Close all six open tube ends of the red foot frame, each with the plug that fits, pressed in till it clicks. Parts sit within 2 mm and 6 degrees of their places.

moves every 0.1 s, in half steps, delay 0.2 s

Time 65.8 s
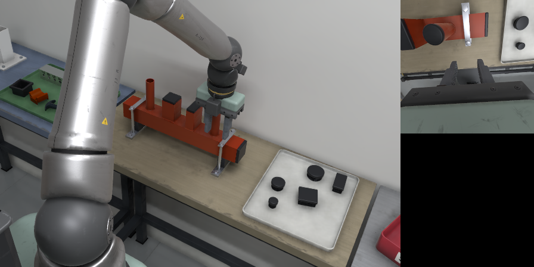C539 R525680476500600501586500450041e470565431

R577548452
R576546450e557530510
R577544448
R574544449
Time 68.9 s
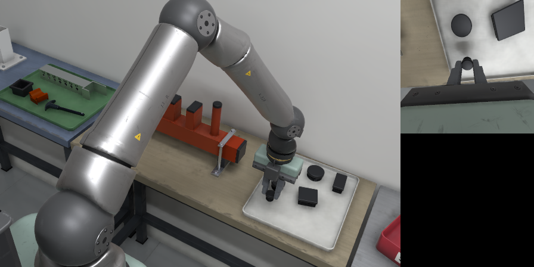C539 R555702456500600500586500450022e494577434

R423444554
R420448556
R419448554
R419450554
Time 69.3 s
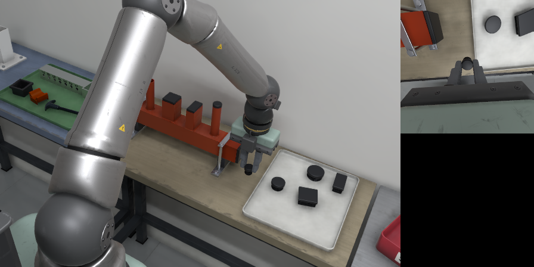C539 R538689468500600500586500450022e478570433

R418450556
R419450558e438486495
R419452558
R420452560
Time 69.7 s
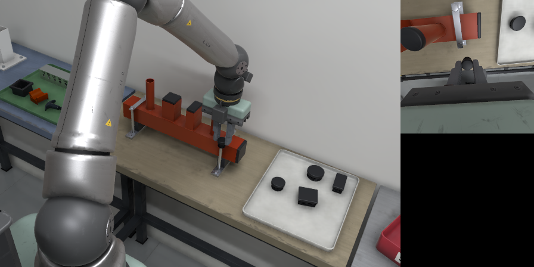C539 R520678480500600500586500450022e465565431

R423456563
R424462569
R426468575
R428472578e466526522
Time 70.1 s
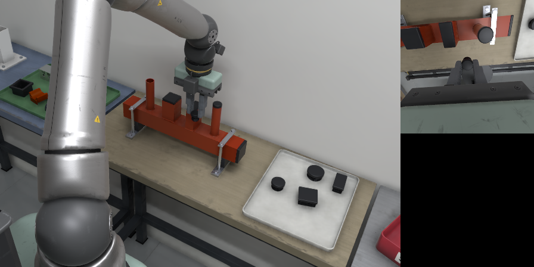C539 R503668494500600500586500450022e455565431

R427476581
R429478580
R434484573
R442490566
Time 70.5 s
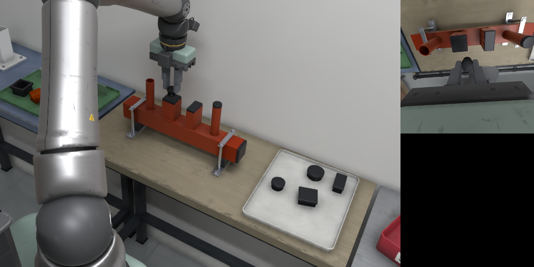C539 R487662511500600499586500450022e449572437

R458502547
R474508529
R487508515
hold
